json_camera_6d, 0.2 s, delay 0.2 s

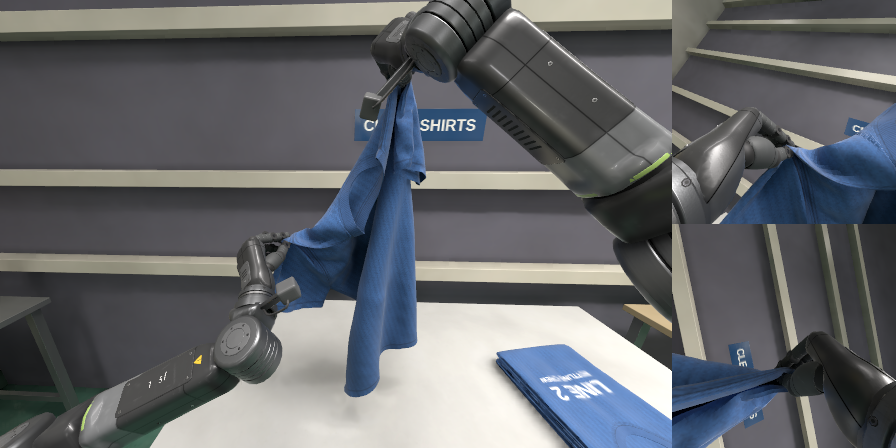R 116 -261 451, 38 1 93, -59 -77 24, 0, tips 13 45 123, 22 50 126, 2 52 127, -12 47 122, -28 49 109. L -106 38 513, 39 -26 88, 70 71 -10, 0, tips 16 -45 125, 23 -54 127, 7 -53 126, -13 -47 122, -27 -49 110. Base. Head 3 17. Camera 722, 0 -95 -30
{"right": {"position": [0.116, -0.261, 0.451], "rotation": [-0.715, 0.637, 0.287, -0.589, -0.771, 0.244], "gripper": 0.000, "thumb": [0.013, 0.045, 0.123], "index": [0.022, 0.050, 0.126], "middle": [0.002, 0.052, 0.127], "ring": [-0.012, 0.047, 0.122], "little": [-0.028, 0.049, 0.109]}, "left": {"position": [-0.106, 0.038, 0.513], "rotation": [0.599, -0.658, -0.457, 0.700, 0.707, -0.101], "gripper": 0.000, "thumb": [0.016, -0.045, 0.125], "index": [0.023, -0.054, 0.127], "middle": [0.007, -0.053, 0.126], "ring": [-0.013, -0.047, 0.122], "little": [-0.027, -0.049, 0.110]}, "base": [0.000, 0.000, 0.000], "head": [0.052, 0.298]}

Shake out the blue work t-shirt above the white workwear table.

{"right": {"position": [0.149, -0.255, 0.438], "rotation": [-0.841, 0.500, 0.205, -0.473, -0.865, 0.168], "gripper": 0.000, "thumb": [0.021, 0.082, 0.099], "index": [0.018, 0.025, 0.112], "middle": [0.005, 0.035, 0.118], "ring": [-0.012, 0.047, 0.122], "little": [-0.028, 0.049, 0.109]}, "left": {"position": [-0.135, -0.028, 0.494], "rotation": [0.761, -0.508, -0.402, 0.532, 0.845, -0.061], "gripper": 0.000, "thumb": [0.021, -0.087, 0.099], "index": [0.018, -0.027, 0.113], "middle": [0.005, -0.038, 0.119], "ring": [-0.013, -0.047, 0.122], "little": [-0.028, -0.050, 0.110]}, "base": [0.000, 0.000, 0.000], "head": [0.052, 0.298]}
